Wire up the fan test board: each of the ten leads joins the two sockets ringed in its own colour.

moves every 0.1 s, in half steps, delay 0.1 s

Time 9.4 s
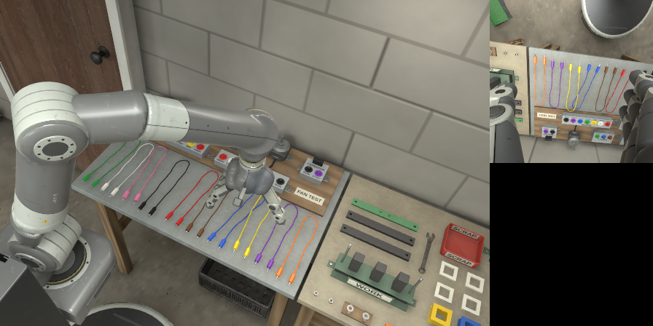C551 R518732403500600500407500537152t500408676i530590678m500590678r470590678e435625365

hold
Ri500503499r500503499
Ri500513494r500513494
Ri500520490r500520490
Ri500528483r500528483
Ri500522485r500522485
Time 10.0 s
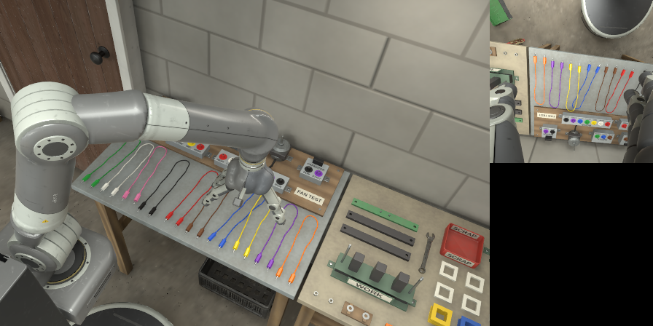C551 R518732403500600500407500537152t500408676i530605671m500590678r470605671e435625365

Ri500512491r500512491
Ri500506494r500506494
hold
Rt500501500m500499500
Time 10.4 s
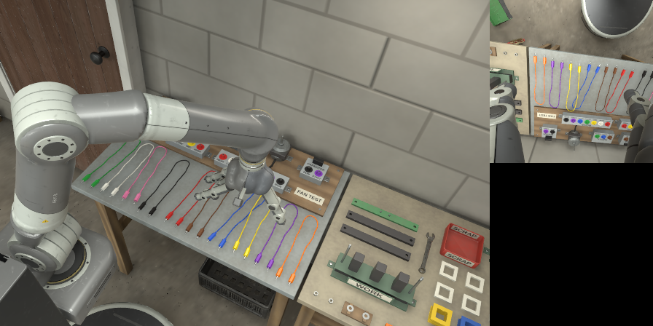C551 R518732403500600500407500537152t500407676i530621660m500590678r470621660e435625365

R482510518t500509500m500491500
R452526545t500512500m500488500
R429538566t500511500m500489500
R418544577t500509499m500490499
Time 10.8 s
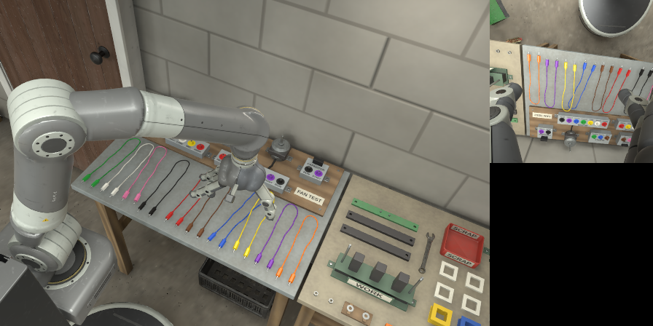C551 R511736409500600500407500537139t500417677i530619662m500580679r470619662e434624366

R416546580t500508499m500490499
R416546580t500507499m500489499
R415546580t500506500m500488500
R415546580t500507500m500487500
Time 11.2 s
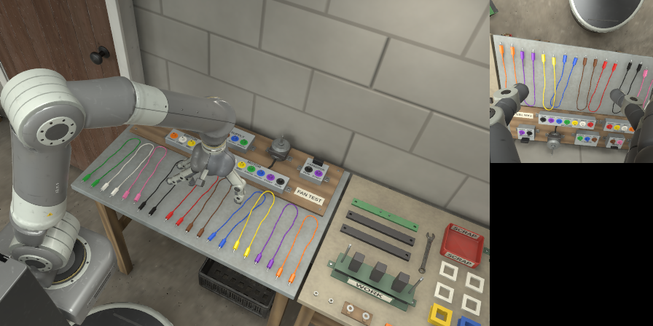C551 R493746427500600499407501537118t500426676i530619662m500567678r470619662e431624371

R419544575t500508500m500487500
R429540566t500509500m500488500
R452526545t500509500m500488497
R480510518t500509500m500488492
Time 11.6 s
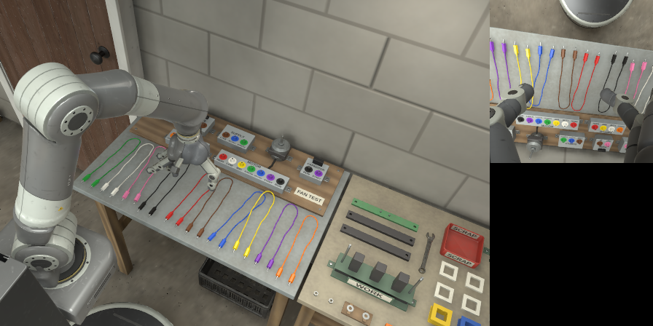C551 R476756442500600499407501537094t500434676i530619662m500552678r470619662e434625377

Rt500509500m500487487
Rt500510500m500487486
Rt500510500m500489490
R501500502t500510498m500490495
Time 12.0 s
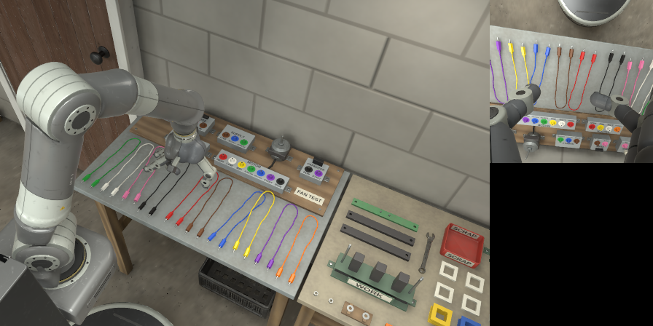C551 R475756443500600500407500537067t500444676i530619662m500534663r470619662e435625378

Rt500511491m500491498 B503500495
Rt500512487m500488499 B511500482
Rt500512484m500495500 B520499468
Rt500512489m500495500 B523499464
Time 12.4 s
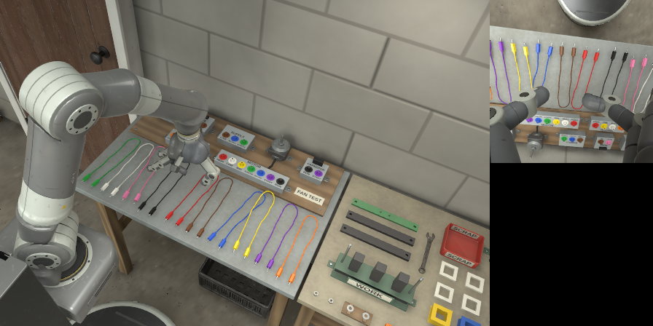C551 R479756443500600500408500540040t500459667i530619662m500522660r470619662e436625379

Rt500509494m500497500 B516500476
R499498496t500507498
Rt500505500
Rt500505501
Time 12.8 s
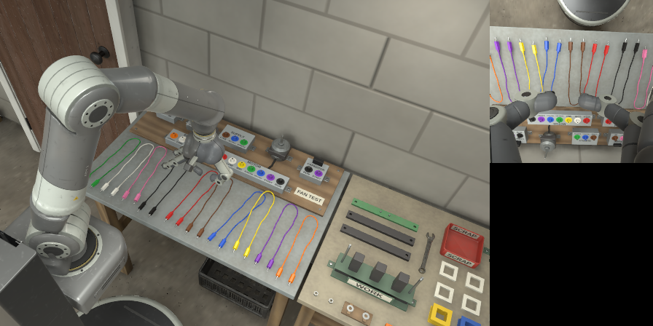C551 R488756444500600500411500545026t500470657i530619662m500519660r470619662e441625382

Rt500506500
Rt500506500
Rt500505500
Rt500501500m500498500
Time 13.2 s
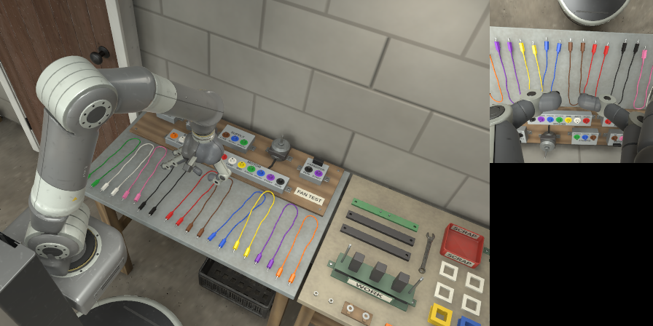C551 R487756444500600500411500545020t500476658i530619662m500519660r470619662e441625382

Rt500503498i500503497m500493497r500503497
Rt500501499i500505495m500499499r500505495
R498500501t500502500i500508493m500502500r500508493
R511506495500510500500m500504502
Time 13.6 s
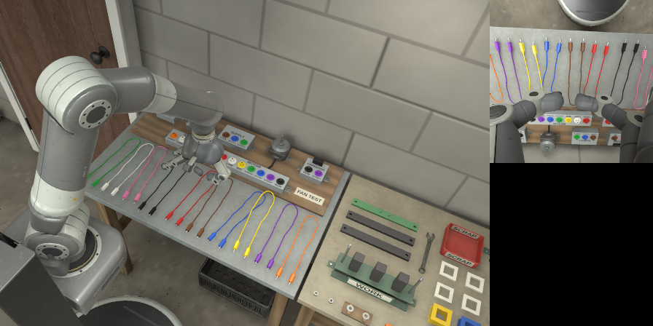C551 R487756444500600500411500545014t500478657i530618662m500515658r470618662e441625382

R534518486502530499500i500505496r500505496
R550526480502548499500r500501499
R554530477504558499500
R552530477503562497500
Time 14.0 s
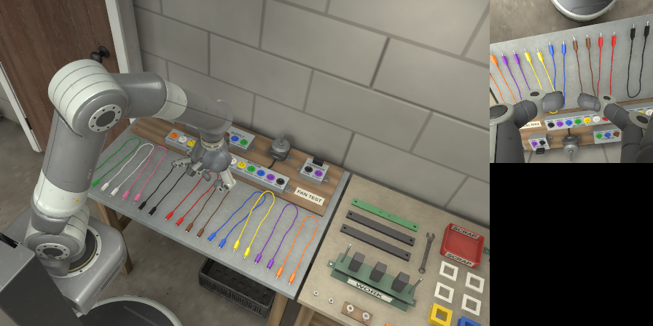C551 R495760440500600501426499567016t500479658i530624657m500518660r470624657e445627382

R546528479503562497500
R545528481503562497500
R541528482501562498500
R539528483501562498500
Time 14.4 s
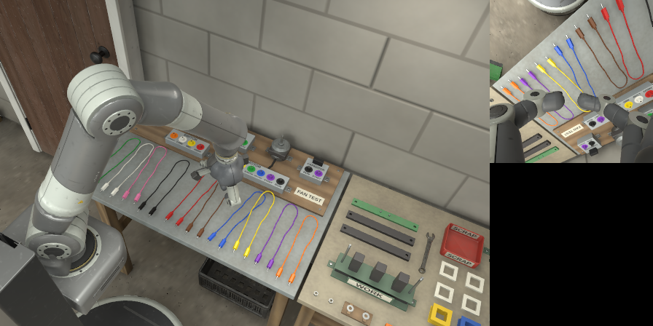C551 R505767436502600503466498594016t500479658i530624658m500518660r470624657e451630384

R537528485503562497500
R537528483503562497500
R535528484503562497500
R534528486503562497500
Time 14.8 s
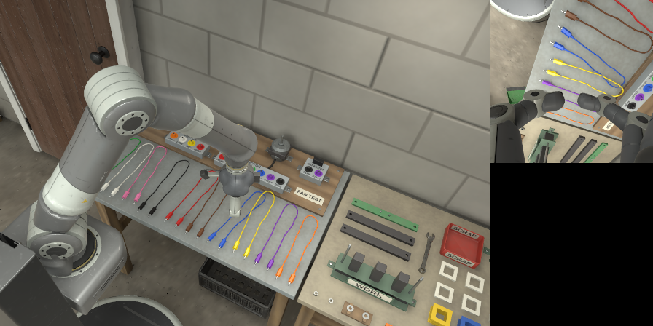C551 R514773432505600503513497599016t500479658i530624657m500518660r470624657e457633387

R532530487503562497500
R532530487504562499500
R532530487504562499500
R531532485501564498500
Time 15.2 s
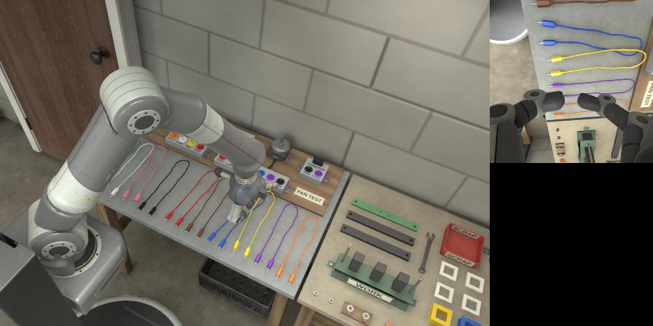C551 R521780429507600502558494581016t500479658i530624657m500518660r470624657e461636391

R530534487501562498500
R528536490503562497500
R530538487503562497500
R528542488503562497500e526528526
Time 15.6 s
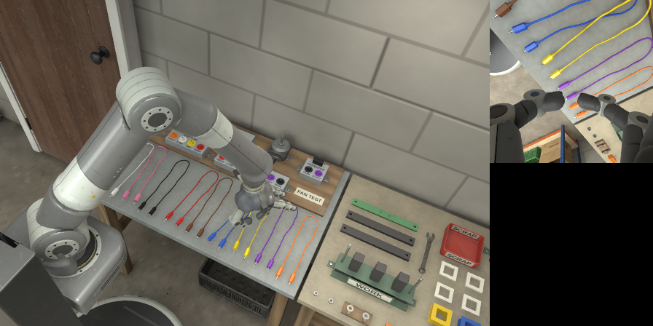C551 R528788426509600500589492544016t500479658i530624657m500518660r470624657e466641397

R526544489503562497500
R526548489503562497500
R524552491501562498500
R523558492501562498500
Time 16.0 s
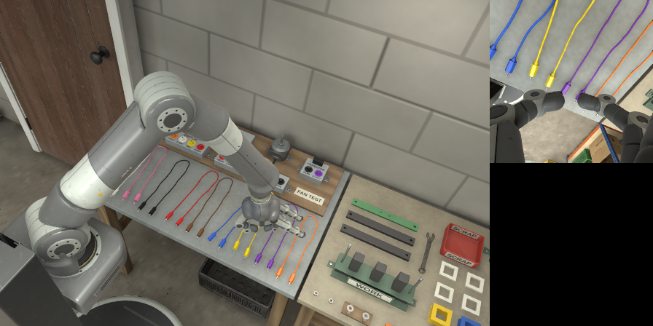C551 R534798424509600498600491498016t500479658i530624657m500518660r470624657e472648404

R519568493503562497500
R515570494503550497500
R510566497501526498500
R503550497
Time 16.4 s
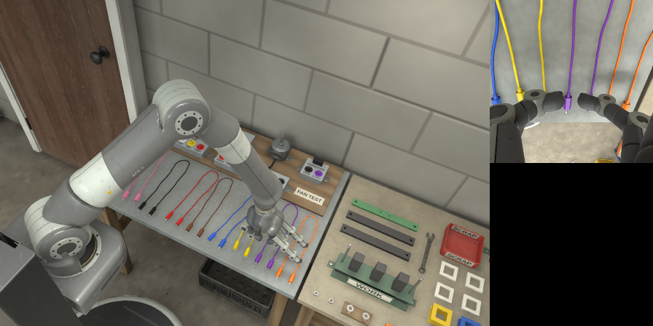C551 R538813422509599495590490458016t500479658i530624657m500518660r470624657e478660412

R499524498
R500504500502500499500
hold
R500498500500500500500
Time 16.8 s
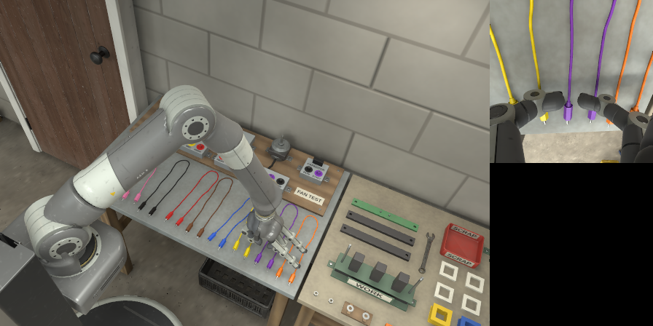C551 R538818422509599496589490456016t500479658i530624657m500518660r470624657e482665414

hold
R500504500
R500516500
R500524500
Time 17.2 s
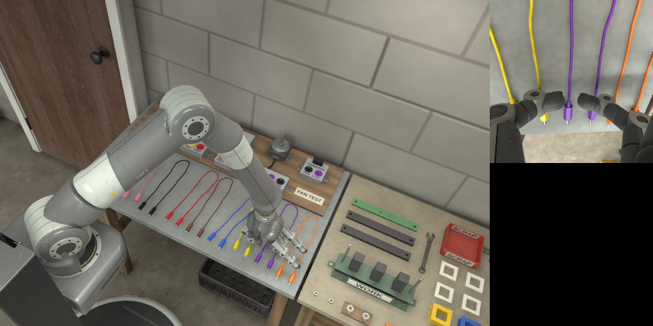C551 R538818422509599496590490457016t500479658i530624657m500518660r470624657e482665414

R500522500
R495514491
R490506478
R485502469
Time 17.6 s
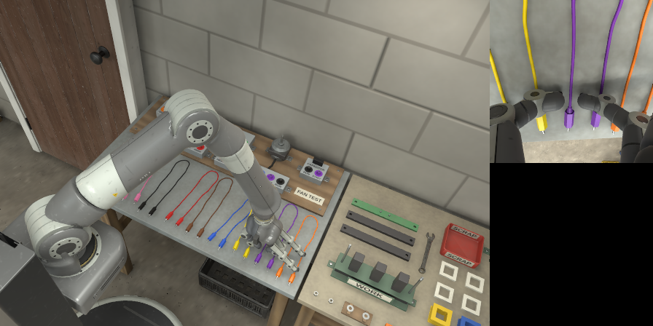C551 R537823421509599495590490457016t500479658i530624657m500518660r470624657e484668414

R484500467
R486500473
R492502486
hold
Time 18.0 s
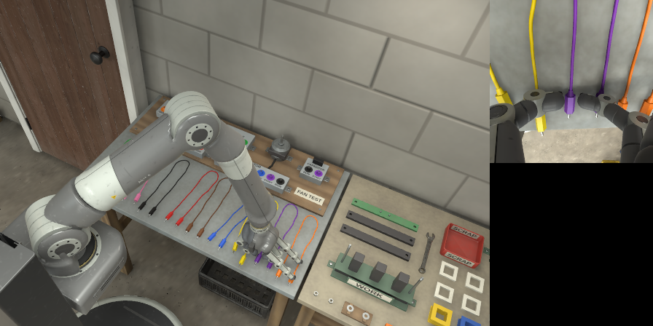C551 R534823414509599496590490457016t500479658i530624657m500518660r470624657e484666411

hold
hold
Rt500504500m500497500
Rt500505500m500495500
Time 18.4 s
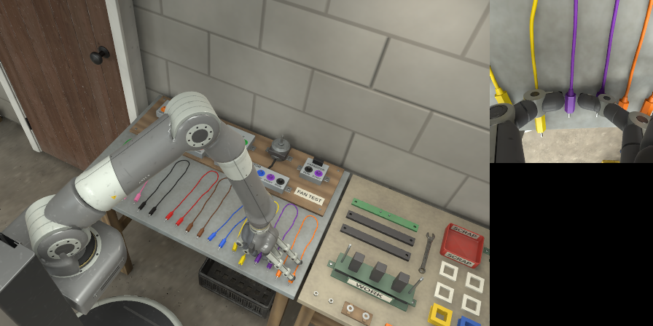C551 R534823414509599496590490457016t500479658i530624657m500518660r470624657e484666410

Rm500495500
Rt500504500m500495500
Rt500503500m500495500
Rt500500499m500498499
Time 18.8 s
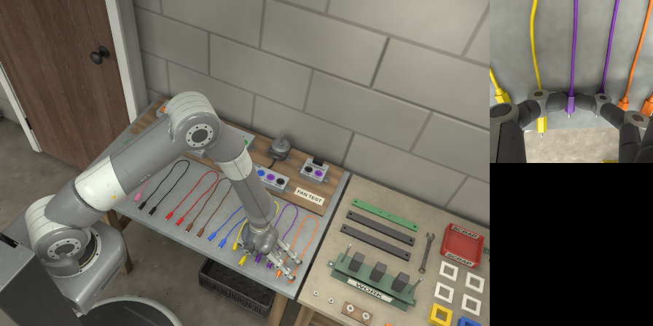C551 R534823414509599496590490457007t500483658i530624657m500513661r470624657e484666410

Rt500502498i500498501m500494497r500498502
Rt500503498i500497503r500496503
Ri500495505r500496504
Ri500492506m500494497r500496504
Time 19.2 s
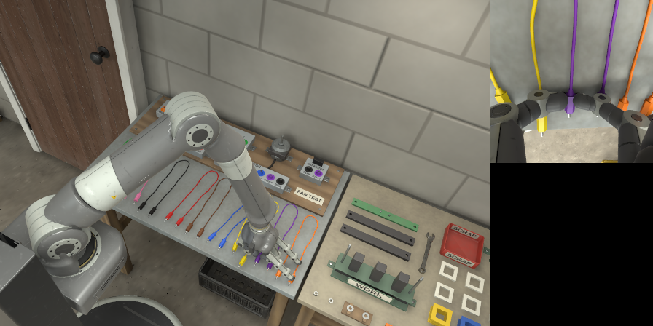C551 R534823414509599496590490457005t500483657i530622659m500512660r470621660e484666410

Rt500504498i500496503m500493496r500493505
Ri500498501m500492496r500496503
R500494500t500505498i500502498r500498502
R501486502i500502498m500491495r500502499
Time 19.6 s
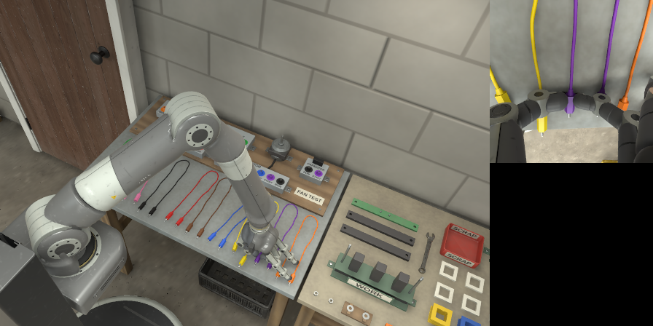C551 R534823414509599496590490457005t500483658i530612667m500512660r470612667e484666410

R501480502t500506497i500503498m500490495r500502499
R499476502
R500458508503500495500t500507496i500503498m500488493r500498501
R502434520507498488500
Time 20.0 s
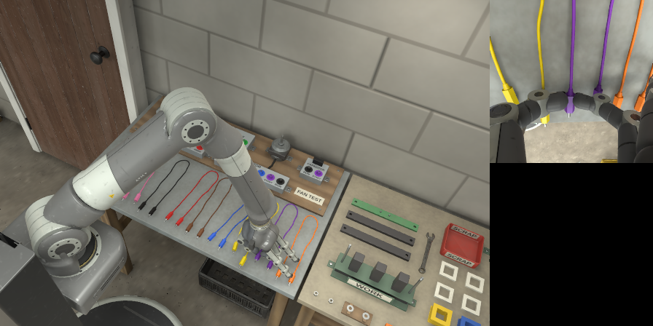C551 R534818415510599496589490457005t500483658i530613667m500512660r470614666e482663410

R502422543514494475500t500508496i500498501m500487493r500495503
R503420563523492464500t500509495i500497502m500486492r500493504
R505436576529490463500i500497502r500492505
R508456579532490466500i500495503m500485491r500492505
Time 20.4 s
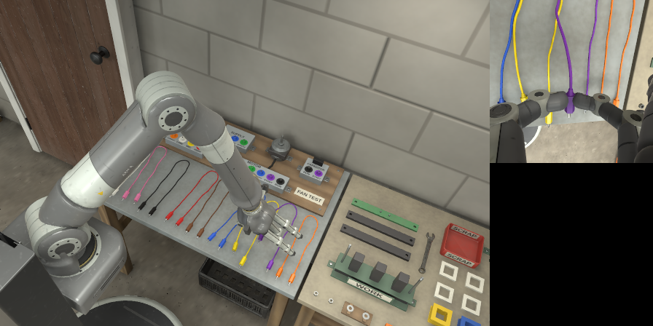C551 R536801426530595510588476458005t500484658i530611668m500512660r470608670e472649406

R511472582537490471500t500509495r500492504e529500432
R512480586542490474500i500495503
R511488592549490476500i500495503r500496502e568546425
R512496594557492480500r500495502e584572422
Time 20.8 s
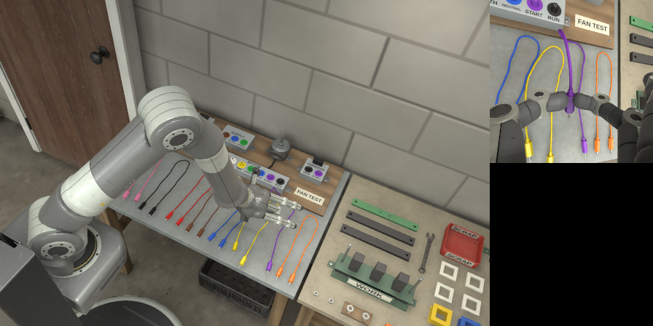C551 R538795445548579537585469457005t500484658i530605671m500512660r470599674e476648393

R513500596560492485500
R514500596563492488500e586612438
R517504597564492490500e576624474
R516512601564490492500e568634504
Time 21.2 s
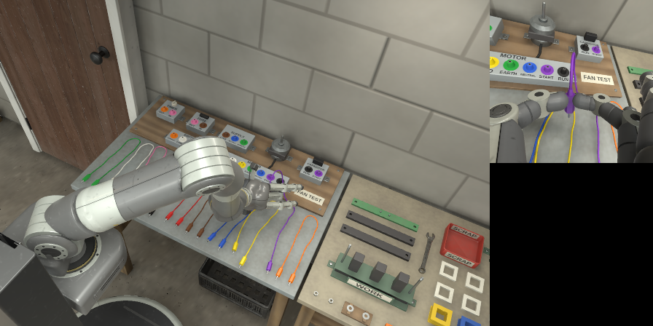C551 R541793467553551568584479450005t500484658i530602673m500512660r470595676e493666380

R513520596560492498500e557640511
R511526582551498502500e545638504
R511530561532502503500
R511534545
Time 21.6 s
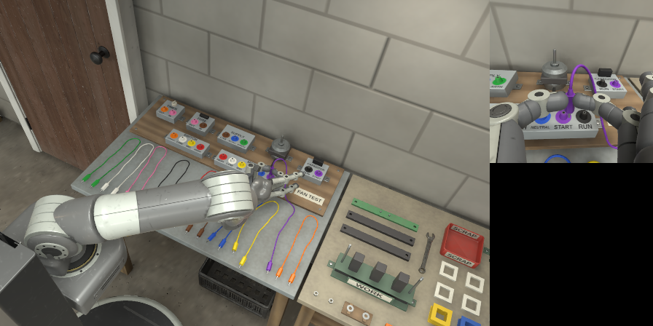C551 R544797487551520584586498448005t500484658i530602673m500512660r470594676e505693382

R507526525
R502512508
hold
hold
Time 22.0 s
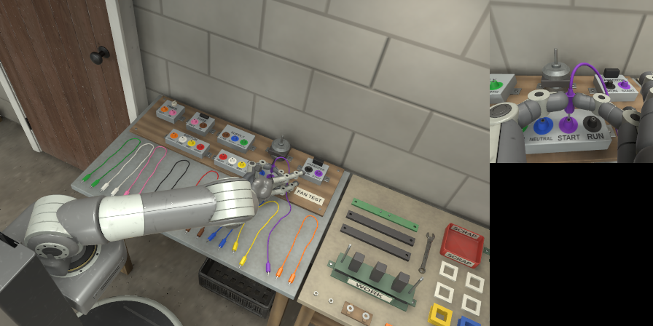C551 R546800491551518584585500448005t500484658i530602673m500512660r470595676e506702384

hold
hold
hold
hold
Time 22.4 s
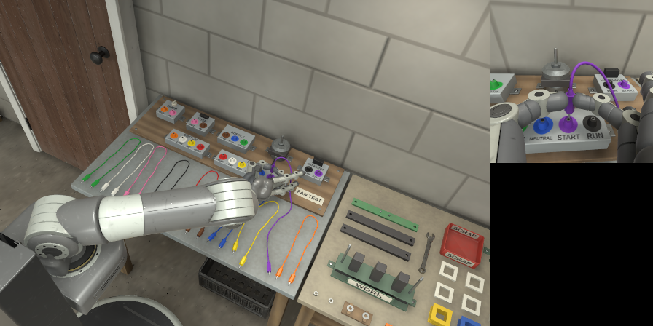C551 R546800491551518584585500448005t500484658i530602673m500512660r470595676e506702384

hold
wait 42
R501502502
R502502506
R501504504
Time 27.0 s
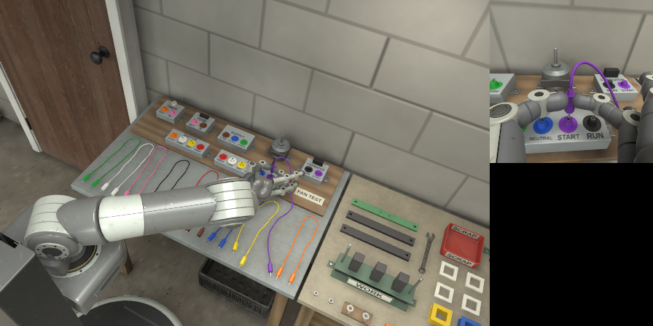C551 R546801491551518584585500448005t500484658i530602673m500512660r470595676e506703385

R500506500
R499508498
R500508500
R500508500
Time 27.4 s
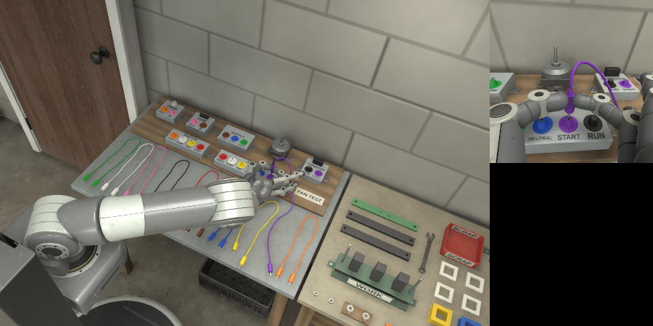C551 R546802492551518584585500448005t500484658i530602673m500512660r470595676e506704385

hold
R496504493
R492504488
R492504488
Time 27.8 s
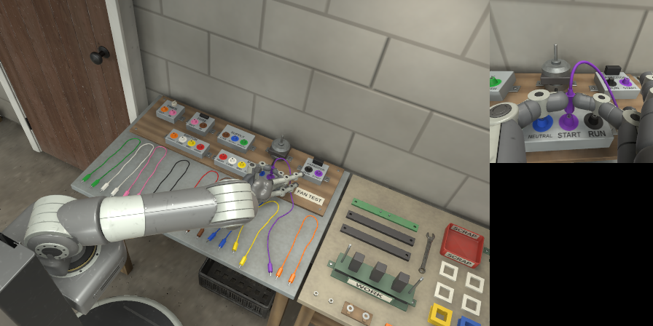C551 R546803491551518584585500448004t500484658i530602673m500512660r470595676e506705385

R496504493500500500500
hold
R498502499
Rt500512493m500482489r500501500
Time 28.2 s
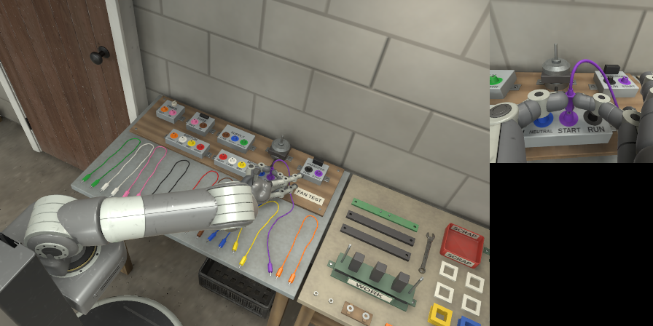C551 R545803490551517584585500448005t500483658i530602673m500512661r470595676e507705384

R497504497t500518489m500473481r500503499
Rt500520487m500470478r500501499
R497506497i500499500m500469477
R497510497t500521486r500499500
R497514497i500498501r500499501
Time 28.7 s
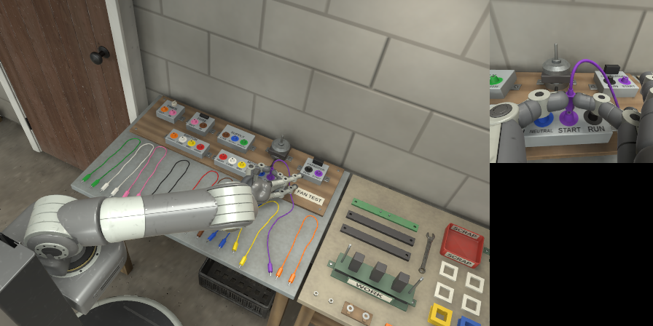C551 R545803490551517584585500448004t500484659i530602674m500512661r470596675e507705384

R497516497i500497501m500468476
R499514496
R498516494
R497520497i500496501
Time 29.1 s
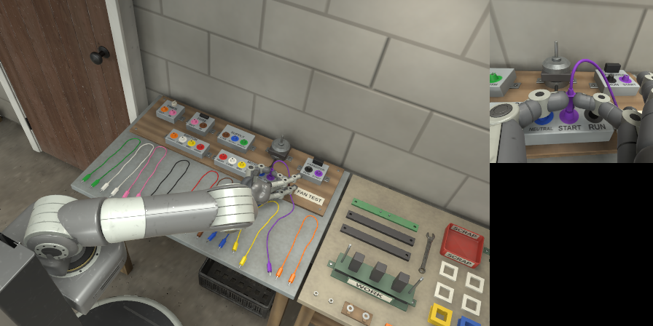C551 R545804490551516584585500448004t500484659i530598675m500512661r470595676e507707384

R497522497
R499522496
R498520494
hold
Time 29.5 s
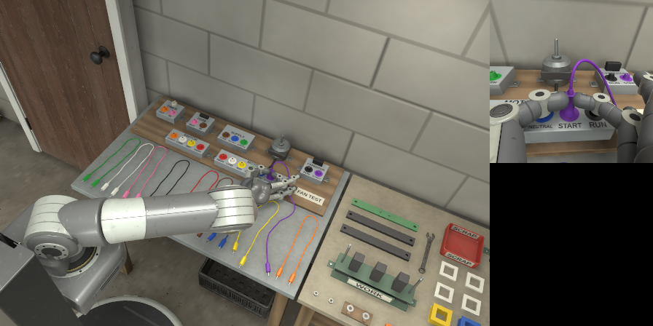C551 R545806490551516584586499448004t500484659i530594676m500512662r470595676e507709384

hold
R498516494
R496512495
R497510497
hold
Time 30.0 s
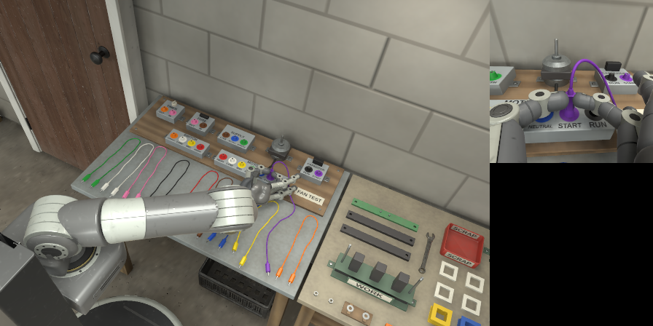C551 R545806490551516584585500448004t500484659i530594676m500512662r470595676e507708384

hold
R499506496t500519487i500503499m500471478r500503499
R499502498t500510493i500512494m500484488r500514492
Rt500499498i500522488m500501496r500517491
Rt500495499i500521487m500507499r500525483
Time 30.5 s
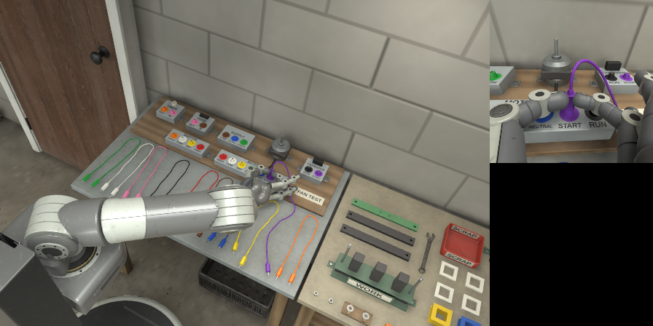C551 R545806490551517584585500448004t500484659i530598675m500512662r470599675e507708384

Rt500494500i500516489m500508499r500517488
R499498498t500495499i500512491r500511491
R494492493t500498500m500503500r500505495
R489482484m500500501r500502498
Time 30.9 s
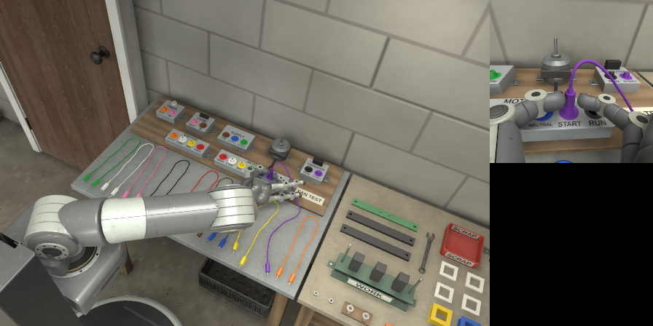C551 R545806490551517584585500448016t500479658i530621660m500519660r470623659e507708384

R480460466m500499500r500504496e496456478
R473440447498500501500e492430457
R478436421482496501500e481400424
R487444396463492502500e464376400
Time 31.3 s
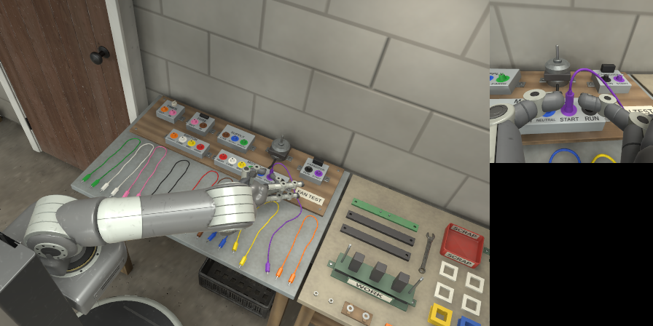C551 R541798483551518584585500448017t500479658i530625657m500519660r470622660e506698378

R494464381447488503500e446368405
R498484382438486501500e435374433
R502496389436484501500r500504496e430380480
R504502397438484501500
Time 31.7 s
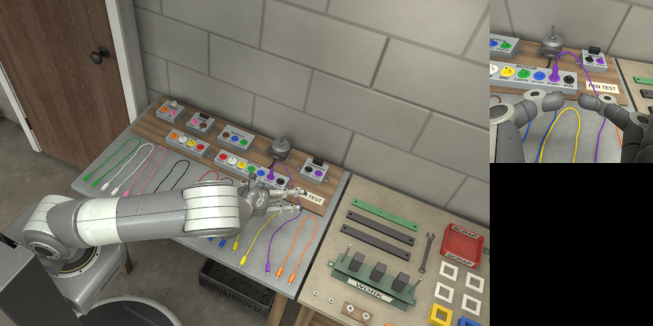C551 R539790458546548575589483457017t500479658i530625657m500519660r470622659e495671360

R506504403438484503500
R507506409441486504500r500503497
R508508419450488506500
R507510436460490507500
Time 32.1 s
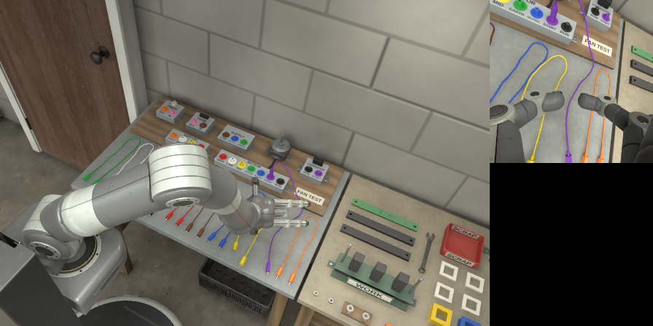C551 R539792437537577552593470478017t500479658i530625657m500519660r470622659e482652365

R507510452471494506500r500503497
R505508465479496506500
R502510470481498507500
R503512468481498507500
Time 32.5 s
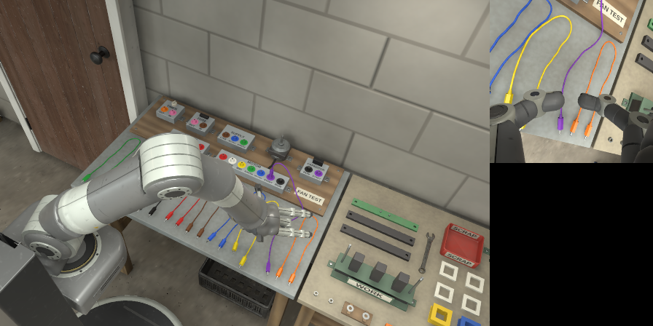C551 R540794425531588535595471490017t500479658i530625657m500519660r470621660e480649365

R505524457476496511500r500503497
R505538445469494515500
R507562442466494520500
R506582448465494522500r500503497e555566524
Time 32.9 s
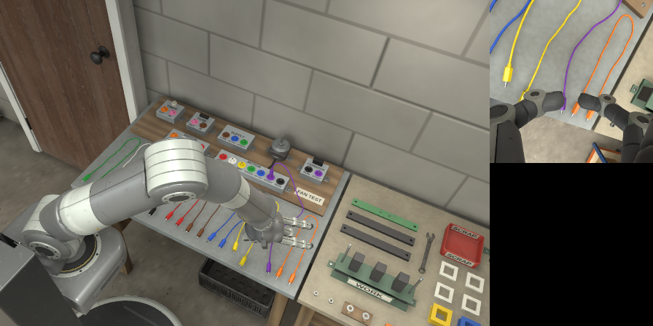C551 R540800415522596520598478498017t500479658i530625657m500519660r470620661e483652365

R505582465471494516500
R501566483483494505500r500503497
R499536496r500503497
R498512501r500503497
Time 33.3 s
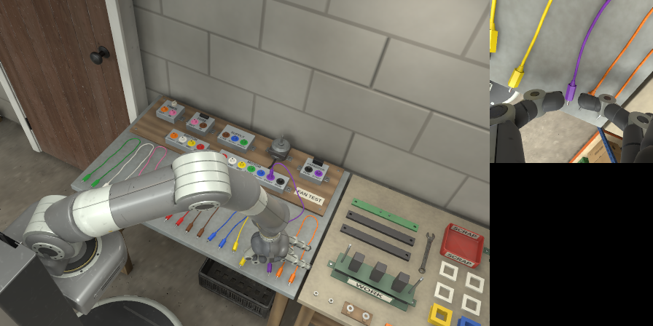C551 R541816406510600502599490506017t500479658i530625657m500519660r470618663e492665371

Rr500503497
hold
Rt500499500m500501500r500505496
R507504502r500506495
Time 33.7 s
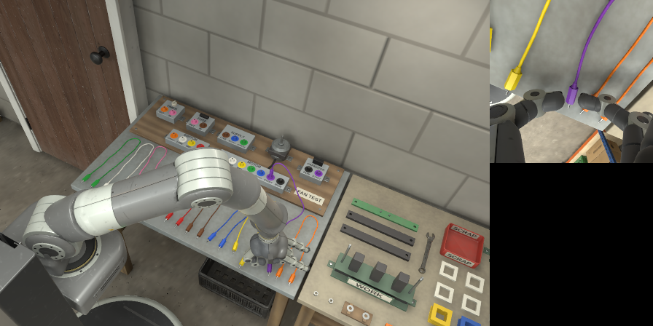C551 R541818406511599501599489506017t500479658i530625657m500519660r470615665e493665373

R513508503
R509514504r500505496
R502516501r500505496
R500516500r500505496
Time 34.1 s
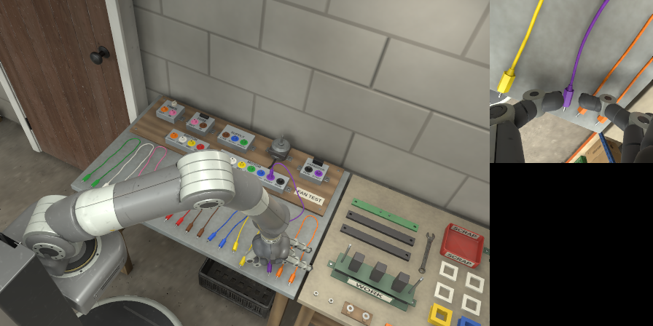C551 R543820407510599501599490506018t500478658i530625657m500520660r470619662e494667373

R500516500r500503497
R500512500
R500506500
R498502501
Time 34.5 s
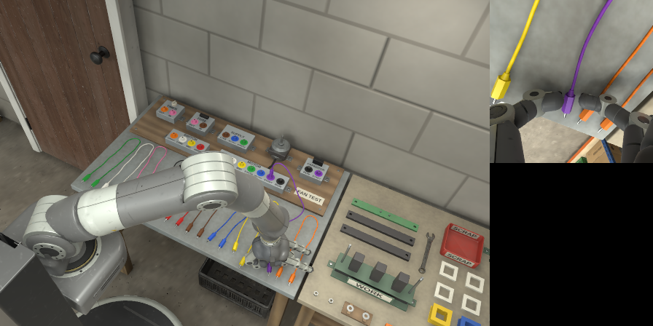C551 R543823407510599501599489506018t500478658i530625657m500520660r470623658e496670374

hold
hold
hold
Rt500505500m500495500
hold
